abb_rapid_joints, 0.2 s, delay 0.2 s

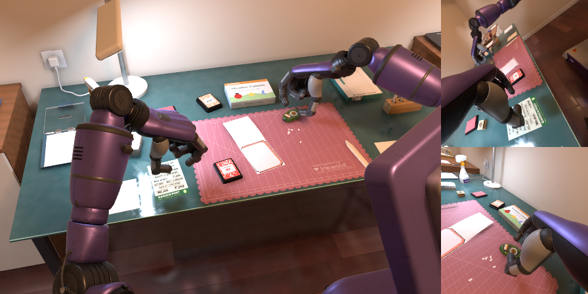R joints 107 19 -77 58 92 -59 17, 1048 -41 40, -14 31 -94, 89 45 2, 30, tips 28 43 199, 28 121 202, 11 76 130, -17 70 116, -37 68 105. L joints 80 46 -28 89 94 -102 -43, 807 433 66, 4 0 -100, -20 98 0, 24, tips 29 -47 196, 29 -118 197, 11 -76 130, -17 -70 116, -37 -69 104. Torso joints 154. Camera -71 474 967, 72 -15 -68, -21 -98 -1
T_ROB_R: MoveAbsJ [106.5,18.7,-76.8,58.3,91.8,-59.2,16.7], vmax, fine, tool0;
T_ROB_R: g_MoveTo 29.8;
T_ROB_R: Set_thumb [27.6,42.5,199.3];
T_ROB_R: Set_index [28.0,121.2,201.5];
T_ROB_R: Set_middle [11.0,75.9,130.2];
T_ROB_R: Set_ring [-17.2,70.4,116.0];
T_ROB_R: Set_little [-37.3,68.5,104.6];
T_ROB_L: MoveAbsJ [80.0,45.9,-27.9,88.7,94.2,-102.0,-42.8], vmax, fine, tool0;
T_ROB_L: g_MoveTo 23.7;
T_ROB_L: Set_thumb [28.9,-46.9,195.6];
T_ROB_L: Set_index [29.1,-117.7,197.4];
T_ROB_L: Set_middle [11.2,-75.9,129.9];
T_ROB_L: Set_ring [-17.5,-70.2,115.6];
T_ROB_L: Set_little [-37.1,-68.6,104.4];
Set_torso [153.8];

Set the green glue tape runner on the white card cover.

T_ROB_R: MoveAbsJ [106.6,18.9,-76.9,58.7,91.5,-59.0,17.1], vmax, fine, tool0;
T_ROB_R: g_MoveTo 29.6;
T_ROB_R: Set_thumb [27.7,42.8,199.8];
T_ROB_R: Set_index [27.9,121.2,201.6];
T_ROB_R: Set_middle [11.0,75.9,130.4];
T_ROB_R: Set_ring [-17.3,70.3,116.3];
T_ROB_R: Set_little [-36.9,68.5,104.7];
T_ROB_L: MoveAbsJ [77.0,48.1,-29.6,89.0,98.9,-100.7,-46.7], vmax, fine, tool0;
T_ROB_L: g_MoveTo 24.1;
T_ROB_L: Set_thumb [28.9,-47.0,195.5];
T_ROB_L: Set_index [29.1,-117.7,197.3];
T_ROB_L: Set_middle [11.2,-76.0,130.1];
T_ROB_L: Set_ring [-17.7,-69.8,115.5];
T_ROB_L: Set_little [-37.4,-68.7,104.1];
